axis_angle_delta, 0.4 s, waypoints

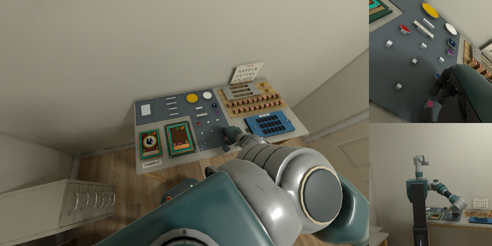R 238 -367 9, 5 -1 -100, 97 -26 5, 11, tips 17 28 107, 17 65 108, 6 43 74, -10 40 66, -21 39 59. Base. Head -28 60. Camera 108 -36 667, 44 -23 -87, -46 -89 0

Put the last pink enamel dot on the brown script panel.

position: 0.0 0.0 0.0; gripper: 0.2; thumb: 0.0 0.5 0.0; index: 0.1 -0.8 0.0; middle: 0.0 0.0 0.0; ring: 0.0 0.0 -0.1; little: -0.1 0.0 0.0
base: 0.0 0.0 0.0
